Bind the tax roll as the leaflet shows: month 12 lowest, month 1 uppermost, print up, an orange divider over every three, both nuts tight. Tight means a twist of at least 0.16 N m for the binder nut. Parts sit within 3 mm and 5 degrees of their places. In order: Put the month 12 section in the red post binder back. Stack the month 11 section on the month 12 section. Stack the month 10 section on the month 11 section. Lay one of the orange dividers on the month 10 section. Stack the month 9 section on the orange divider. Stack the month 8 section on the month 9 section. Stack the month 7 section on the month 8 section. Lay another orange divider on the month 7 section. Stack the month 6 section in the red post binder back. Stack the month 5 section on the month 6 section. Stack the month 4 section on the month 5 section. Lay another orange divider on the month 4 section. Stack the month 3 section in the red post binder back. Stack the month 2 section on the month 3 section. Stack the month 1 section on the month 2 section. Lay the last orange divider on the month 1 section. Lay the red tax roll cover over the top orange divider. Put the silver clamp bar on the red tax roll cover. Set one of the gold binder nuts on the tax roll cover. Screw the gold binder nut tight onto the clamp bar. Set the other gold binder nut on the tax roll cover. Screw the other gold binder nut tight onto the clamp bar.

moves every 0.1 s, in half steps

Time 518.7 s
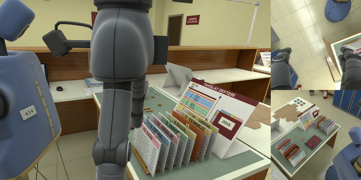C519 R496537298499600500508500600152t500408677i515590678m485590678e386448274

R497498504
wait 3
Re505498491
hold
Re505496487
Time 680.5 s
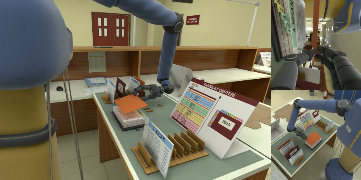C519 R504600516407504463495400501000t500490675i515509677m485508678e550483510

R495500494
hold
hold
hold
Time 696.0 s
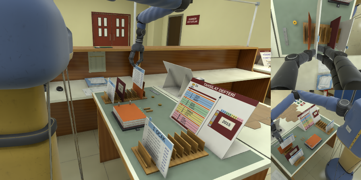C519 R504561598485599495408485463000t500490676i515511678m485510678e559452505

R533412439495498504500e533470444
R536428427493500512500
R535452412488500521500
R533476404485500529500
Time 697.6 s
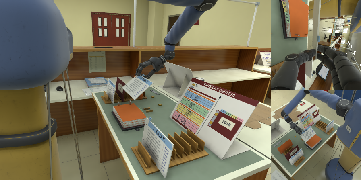C519 R509570528418547467457412482000t500491676i515511678m485511678e576456467

R479578448483502533500
R481576460485502532500
R484574468484502530500t500523488i500481491m500479490
R482574473483500528500e425564634
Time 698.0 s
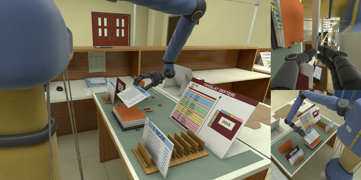C519 R506584520410525464476403492000t500491676i515511678m485511678e569468484

R482572477485500528500e417562634
R486558480487500524500e419562613
R489544483491500518500e437558575
R492524488494500510500e461540539
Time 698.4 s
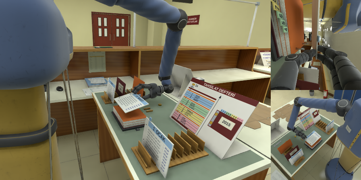C519 R504598516407502462497400503000t500491676i515511678m485511678e555480505

hold
R497498495
hold
hold
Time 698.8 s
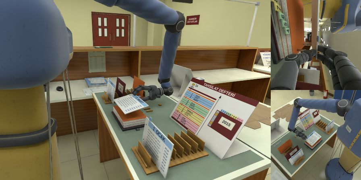C519 R503599515407500462499400504000t500491676i515511678m485511679e554481506

R497508495500502500500
R498518492501504502500e499526489
R499522494
R500520496502502499500
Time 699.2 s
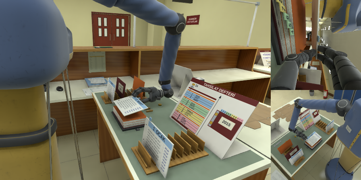C519 R503603515407499463500400504000t500491676i515511677m485511679e554484504

R496518500
R496520495
R496520497
R498518496e487526504
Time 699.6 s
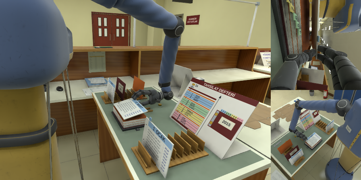C519 R503608515407500464499400503000t500491676i515511678m485511679e552489504

R496510497e492518502
R496502497t500522489m500478490
hold
hold
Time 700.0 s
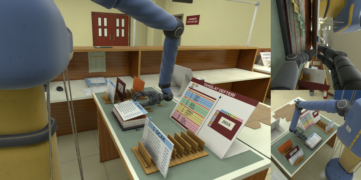C519 R503610515407500464499400503000t500491676i515511677m485511679e552490504

R496498495503500492500t500511495i500490496m500488495
R496498495506500481500t500501500i500499500m500499500
R497496495511500472500t500499500i500502500m500501500
R503492492513500467500t500497500i500503500m500502500
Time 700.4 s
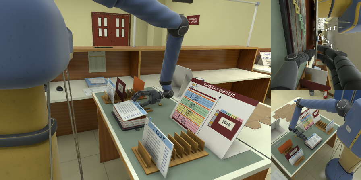C519 R503610515407512464488401499001t500489677i515512678m485513679e559486496

R512488492512500470500t500497499i500504499m500503499
R519486493510500475500t500492499i500507500m500507499
R524486499510500475500t500490500
R530482501513500471500t500491500
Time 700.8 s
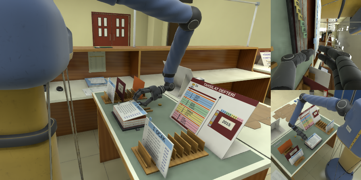C519 R507609514412533466469406491015t500481676i515518678m485519678e568477482

R528464502515500468500
R521442506517498467500t500500501
R510430511516496465500t500502500
R494426519515496466500t500502500
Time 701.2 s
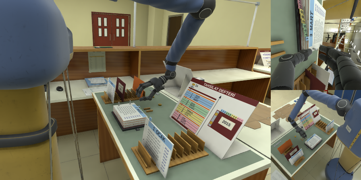C519 R512600516423556470448417480020t500477677i515520678m485520678e576463466

R471424532515498466500
R452424543513498467500
R441422551513500467500
R435424554512500470500
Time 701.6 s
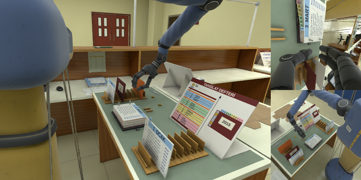C519 R505585525439576476430435472019t500478676i515520678m485520678e579455457

R431430558513500471500
R428442562511500472500
R425458570510500475500
R423472575509500478500e474508588
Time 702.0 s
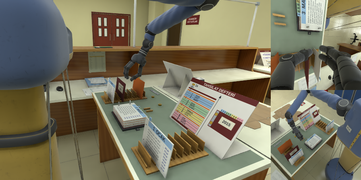C519 R491574539456588483418453467019t500478676i515520678m485520678e577456465

R424486577507500479500
R425494579508500480500
R426502576507500483500
R427502578508500485500
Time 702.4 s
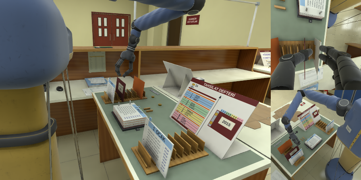C519 R476573556469594487412466465019t500478676i515520678m485520678e568458487

R427504578508500485500
R426504576507500483500e435508608
R427506578507500483500e427506609
R428506580507500483500e423510602
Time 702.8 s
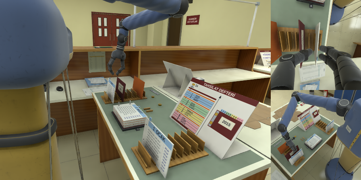C519 R461575573480598492409478464019t500478676i515520678m485520678e554460511

R435514581505500487500e421514594
R443522579504500489500e426514581
R459536558504502494500e443520557
R475546530503502496500
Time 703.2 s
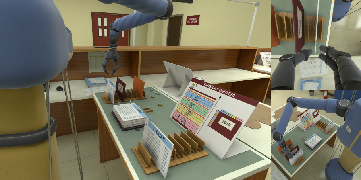C519 R450580590487599494408486464019t500478676i515520678m485520678e539463528

R489550505
R495540494
R498522492
hold
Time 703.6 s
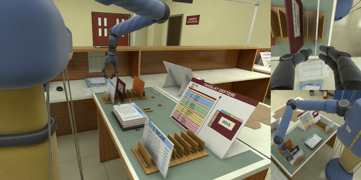C519 R448589590488599494408486464019t500478676i515520678m485520678e536468530

hold
hold
R499502498502498499500t500504500i500496500m500496500
R499506498i500495500m500495500
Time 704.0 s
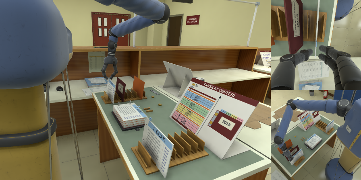C519 R448590590488599495408487463016t500480676i515518678m485519678e536468530

R499508498502498499500t500504500m500495500
R497508499t500504500i500495500m500495500
R496506497t500504500i500495500m500495500
R498504496t500504500i500495500m500495500
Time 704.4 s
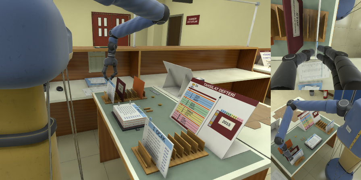C519 R448592590488599495408487463005t500485676i515512678m485513678e536469530

R498500496t500504500i500495500m500495500
Rt500504500i500500499m500498500
Rt500499500i500499499
Rt500508496i500492496m500492496
Rt500517492i500484494m500485493
Rt500523488i500480491m500480490
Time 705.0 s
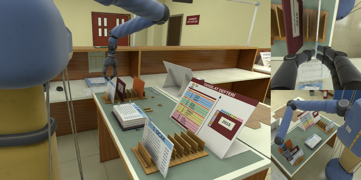C519 R448592590488599495408487463000t500489676i515510677m485510678e536469530

R499486498
R502466499m500481491
R507442496501500502500
R513420491e523462484
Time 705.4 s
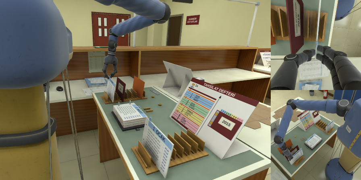C519 R449587590487599495408487463000t500489676i515510678m485509677e538467528

R520408477498500501500e531456476
R525404461498500501500e539458465
R530406447496500502500e548460452
R534408443496500502500
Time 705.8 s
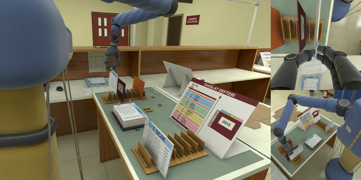C519 R455568584486599496408485463000t500489675i515510678m485509678e547458520

R534408441496498502500
R534408441496498502500
R537422435495500507500e552464432
R546440426490500516500e563458409
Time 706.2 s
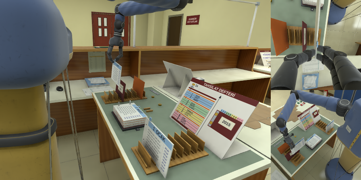C519 R462550571483598495409482463000t500489675i515510678m485509677e557450507

R554466416486500527500e568474384
R557488412485500532500
R559502411482500536500
R558510414483498537500
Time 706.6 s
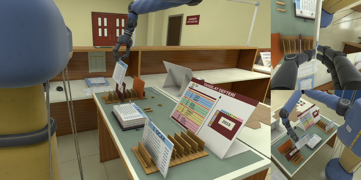C519 R474546553463592486415461465000t500489675i515510678m485509678e571448482

R554514420484498537500
R553524425484500537500
R548538430483500537500
R546550435483500537500
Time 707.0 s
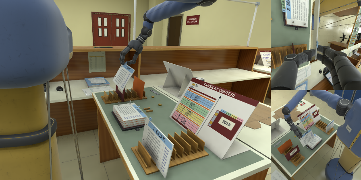C519 R484551538441577476429436471000t500489675i515510678m485510678e578451462

R544558440484500537500
R544566445486500536500
R540570449485500534500
R536574451484500535500
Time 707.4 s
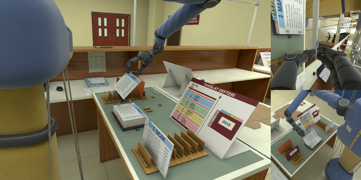C519 R493564526423556469448417478000t500489675i515509677m485510678e578454458

R531576458484500535500
R527578464484500535500
R523576473485502532500e470550593
R517574480485502529500
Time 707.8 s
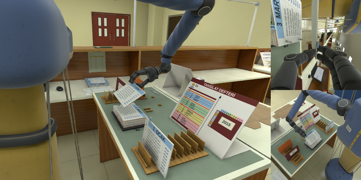C519 R499580518412531464471405489000t500490675i515509677m485510678e574462472

R513570485485500528500
R510570484485500528500e427568634
R508566489485500525500e420564633
R506552490487500520500e428558607
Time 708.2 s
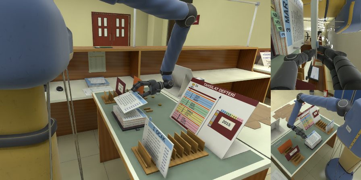C519 R503595516407508463491400500000t500490675i515509677m485510678e562475495

R503538492492498515500e439552575
R500518491495500509500
hold
hold
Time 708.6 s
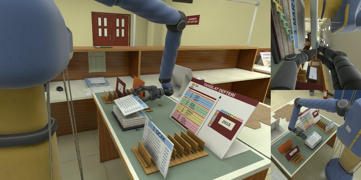C519 R504600515407500463499400504000t500490675i515509677m485510678e556481503

hold
R496498500
hold
R496500497
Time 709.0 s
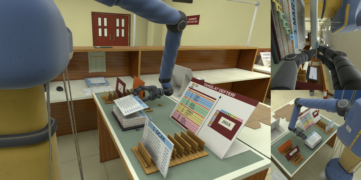C519 R503600515407500463498400504000t500490675i515509677m485510678e555481503

R496508495497500499500
R496518495
R496524495497500499500
R496524497i500483492m500479490
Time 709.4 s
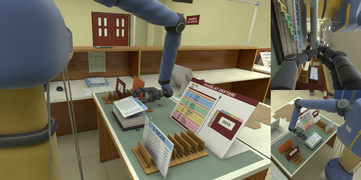C519 R503604515407500462498400505000t500490675i515509677m485510678e554484504

R496524497
R498522496
R498512496
hold
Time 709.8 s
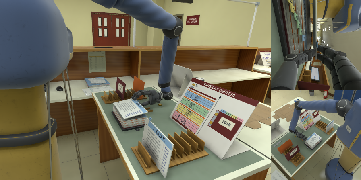C519 R503608515407500463498400505000t500490675i515509677m485511678e551489506

hold
hold
R496498495505500491500t500515493i500488495m500485493
R496500495508500480500t500504498i500496498m500495498
